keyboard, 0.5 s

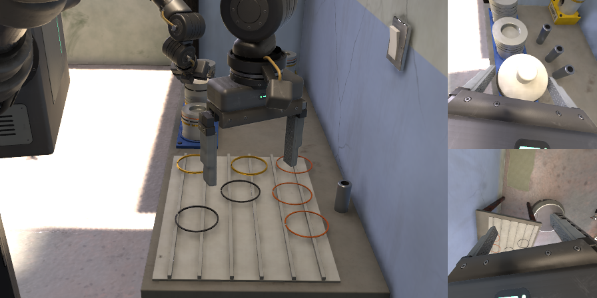R 42 324 560, 0 100 0, -90 0 -44, 110. L -71 571 1523, 25 71 66, 93 0 -35, 106. Base. Camera 700, 1 47 88, 100 -2 0

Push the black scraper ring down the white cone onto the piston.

L> d2 r14 w3 k9 j3
